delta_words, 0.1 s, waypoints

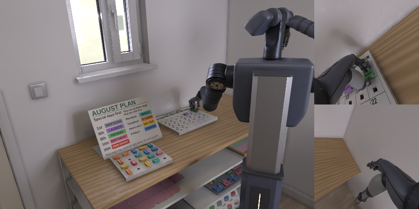R 752 228 1513, 0 100 0, 39 0 92, 96, tips 15 -12 123, 21 106 124, 4 106 125, -13 107 122, -28 104 102. L 266 705 1775, -4 100 6, 57 7 -82, 17, tips 15 -30 124, 23 -63 125, 6 -62 125, -10 -43 56, -22 -42 51. Base. Camera 745, -2 34 94, 100 6 0

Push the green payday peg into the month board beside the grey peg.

R down 1 L down 1 close 14t500497499i500502499m500502499r500500500l500500500 B500500499
